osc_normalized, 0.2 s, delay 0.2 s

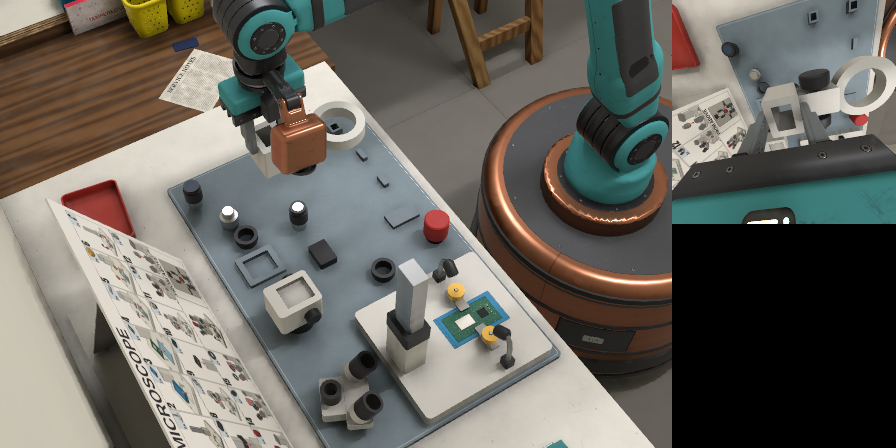R 803 -60 214, 0 0 -100, -100 2 0, 44. Camera 1164 743 1183, -30 -51 -80, -85 53 -2

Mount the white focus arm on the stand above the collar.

[-0.020, 0.151, 0.192, 0.000, 0.000, 0.000, 0.39]
